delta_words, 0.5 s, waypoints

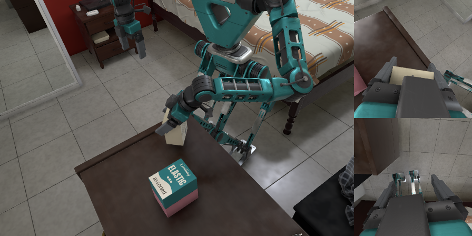R -221 538 868, 0 100 0, -72 0 69, 94. L -105 641 582, -64 75 14, 21 0 98, 84. Camera 749, -7 73 68, 100 10 0

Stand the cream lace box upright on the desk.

R right 0 L down 31 tipaway 0 close 1
